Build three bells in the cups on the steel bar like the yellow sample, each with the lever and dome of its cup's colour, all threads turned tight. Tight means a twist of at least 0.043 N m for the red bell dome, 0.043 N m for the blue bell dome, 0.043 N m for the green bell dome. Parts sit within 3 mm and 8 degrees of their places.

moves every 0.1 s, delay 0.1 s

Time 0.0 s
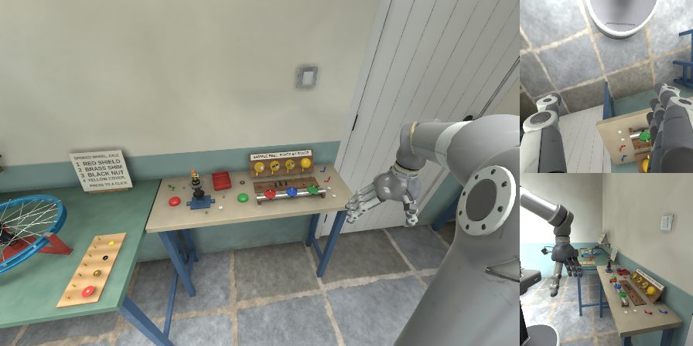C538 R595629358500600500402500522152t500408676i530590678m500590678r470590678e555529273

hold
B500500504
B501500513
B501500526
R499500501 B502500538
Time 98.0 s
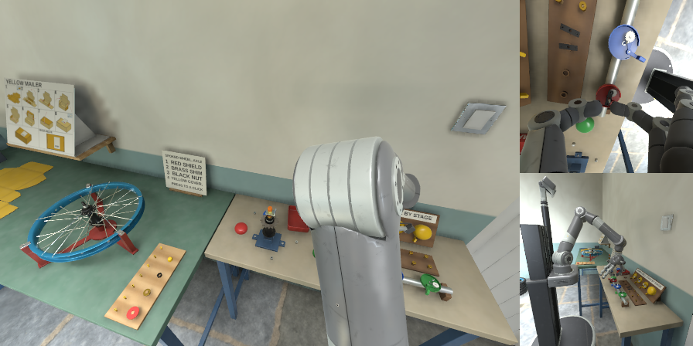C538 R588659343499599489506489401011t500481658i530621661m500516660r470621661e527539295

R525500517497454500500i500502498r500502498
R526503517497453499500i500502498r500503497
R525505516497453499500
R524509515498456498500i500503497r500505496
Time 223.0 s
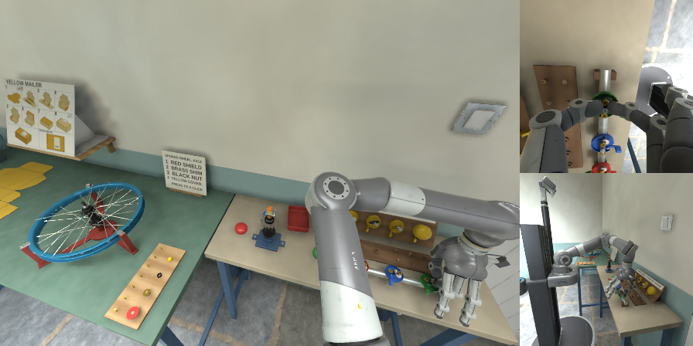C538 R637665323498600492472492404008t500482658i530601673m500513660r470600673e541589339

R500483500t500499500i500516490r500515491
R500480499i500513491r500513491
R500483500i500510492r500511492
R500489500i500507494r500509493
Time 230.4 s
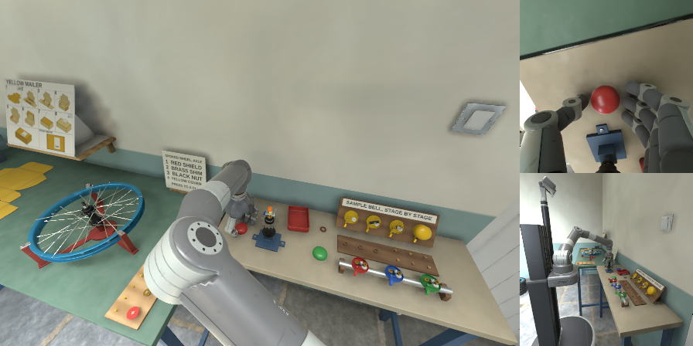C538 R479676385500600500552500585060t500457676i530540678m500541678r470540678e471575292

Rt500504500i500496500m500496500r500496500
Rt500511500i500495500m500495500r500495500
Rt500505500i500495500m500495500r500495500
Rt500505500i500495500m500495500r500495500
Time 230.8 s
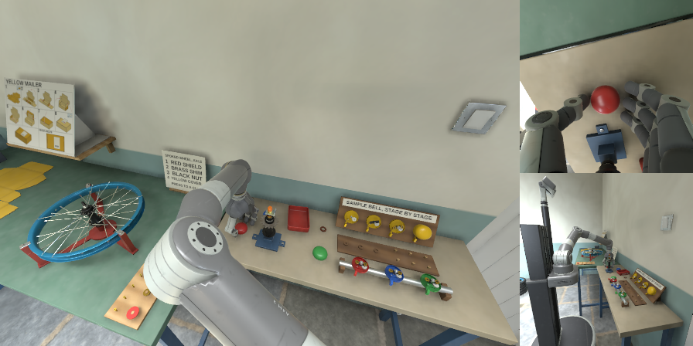C538 R479676385500600500552500585055t500460676i530538678m500538678r470538678e471575292

Rt500504500i500495500m500495500r500495500
Ri500495500m500495500r500496500
Rt500502500i500500499m500499500r500500499
Rt500505498i500500499m500497499r500500499
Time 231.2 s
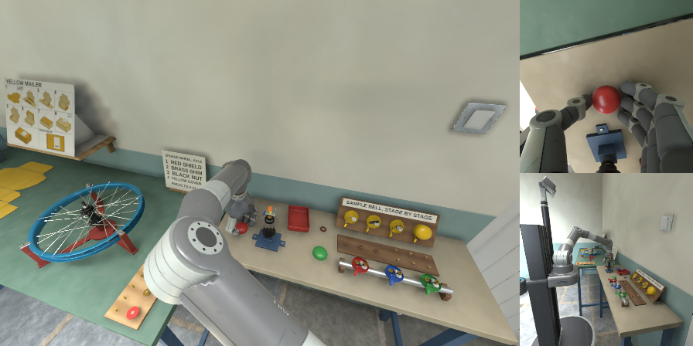C538 R479676385500600500552500585048t500464676i530532678m500536678r470532678e471575292

Rt500508498i500499500m500495499r500499500
Ri500498500r500498500
Ri500497500m500493499r500497500
Rt500507499r500497500
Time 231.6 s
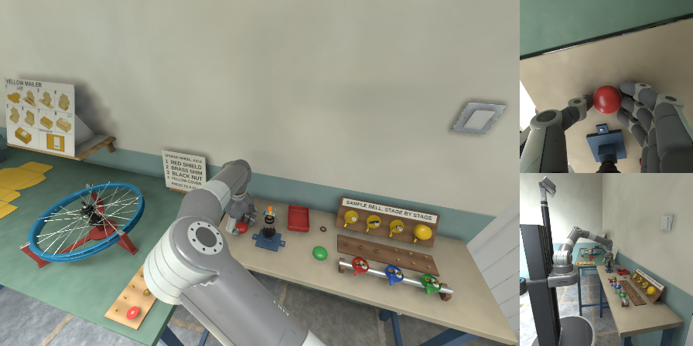C538 R479676385500600500552500585046t500466676i530530677m500536678r470530677e471575292

Ri500498500m500492499
R500501500500499501500
Ri500498500m500491499r500499500
hold
hold
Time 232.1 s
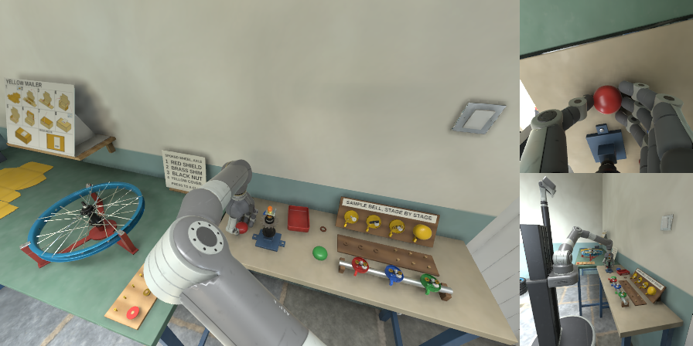C538 R479676385500600500552500586046t500467676i530529677m500536678r470528677e471575292

R500500500
R500498500m500493499
R500491500i500501500
R500484497500499500500t500505499
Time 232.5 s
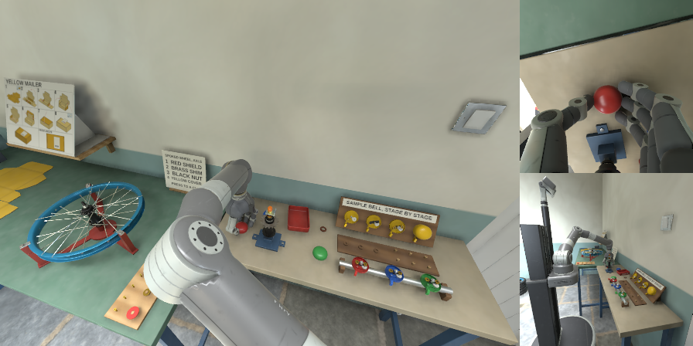C538 R479675385499600500552500586046t500467676i530528677m500537679r470528677e472574292

R499477486500496500500t500504499m500493499r500501500
R499473474500491500500i500501500
R500473460500485500500e507468463
R503477450499481499500m500492498
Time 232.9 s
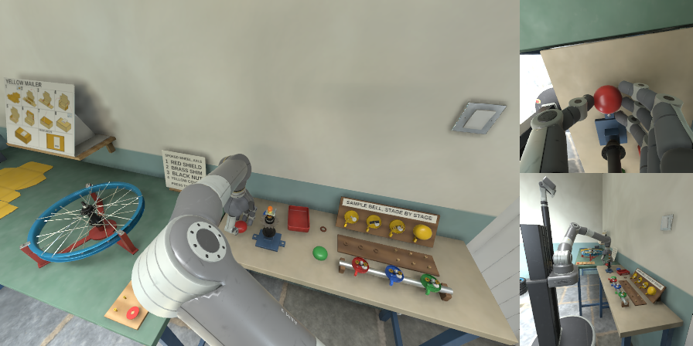C538 R479664374499600501540500592046t500467676i530529677m500537679r470529677e474563281

R508482446499478499500m500491498
R515484447499476499500r500499500
R523487451499475500500t500505499i500499500e535462464
R530489455499474500500t500506499m500491498
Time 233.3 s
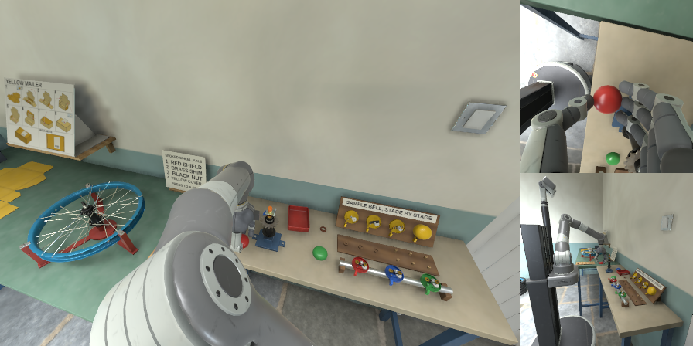C538 R483658354499600501510499599046t500467676i530529677m500536679r470529677e482549266

R539491462499474499500
R546493469499474499500
R551495477499475499500t500505499m500493499e555475492
R552495484499477499500e554480496
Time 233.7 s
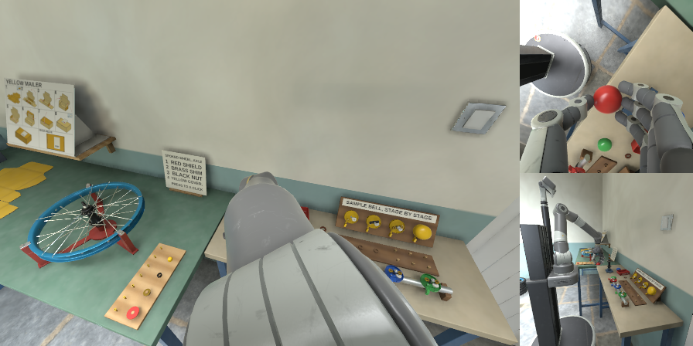C538 R504654338499600500467499594046t500467676i530528677m500536679r470528677e511531255

R541497490499482499500t500504499i500501500r500501500e548486500
R529499495499489499500e550490506
R523499498500492498500t500503499m500493499e559493510
R522498499500492499500
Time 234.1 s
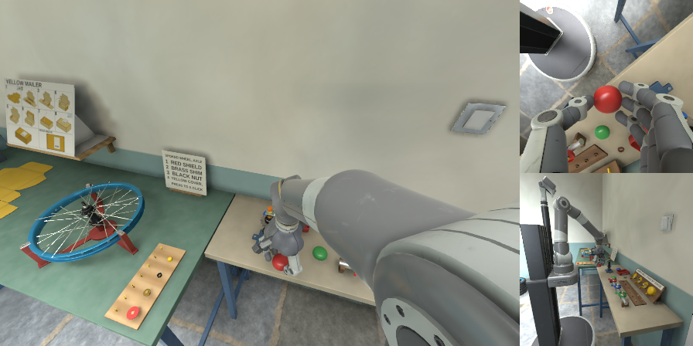C538 R518653335499600500448500586046t500467676i530529677m500537679r470529677e536526257

R522499498500492499500t500504499m500492498
R529499499500490499500t500506499i500499500m500491498r500499500e544503501
R543498500500486499500t500507498e542505495
R555499501500483500500e530503491
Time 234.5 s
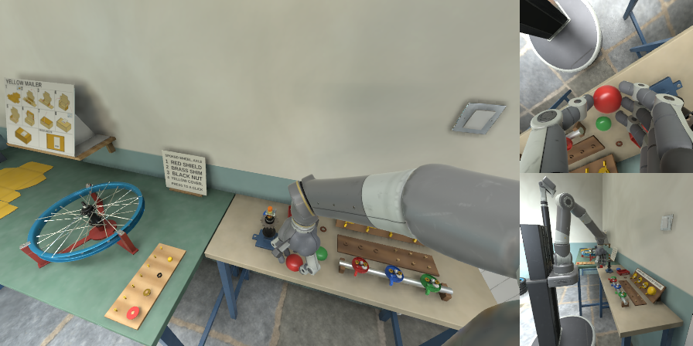C538 R529653334500600500437500578046t500466676i530529677m500536679r470529677e554526259

R559500503500482500500e506500490
R557501504500482499500t500506499m500492499e488497495
R556502505500483499500e488498502
R555502507500484499500t500505499e504501505
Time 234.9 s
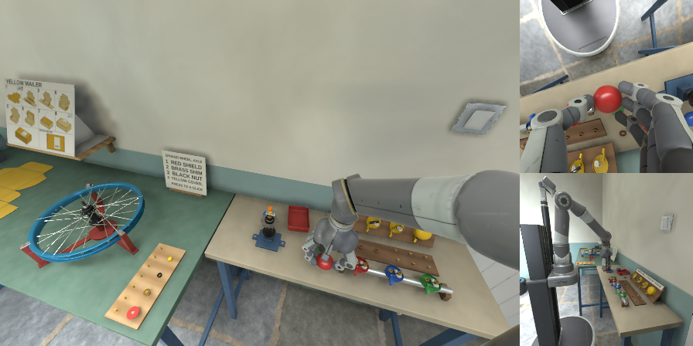C538 R558654336499600500417500555046t500467676i530528677m500537679r470528677e560527256

R553502507500485499500t500504499i500501500m500492498e520505506
R550503506500486499500t500503499m500493498r500501500e529507505
R542504505500488499500e530508503
R531505504500491499500m500492498e524508502
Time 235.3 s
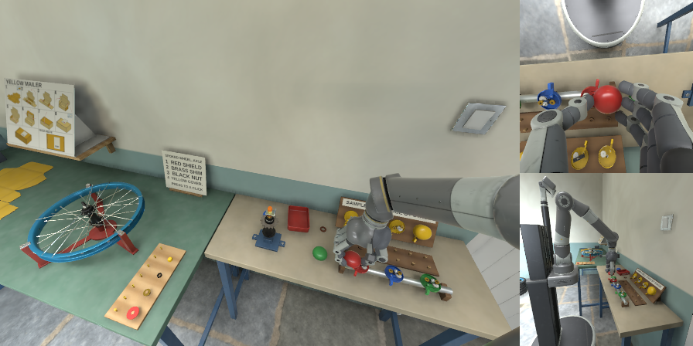C538 R579655338499600499407499536046t500466676i530529677m500536678r470528677e572530257

R518506503500495499500t500506499i500499500m500491498r500499500e512505503
R508506502500498499500t500508498r500498500e503501504
R502504501500499499500i500498500m500491498
R500502500i500499500
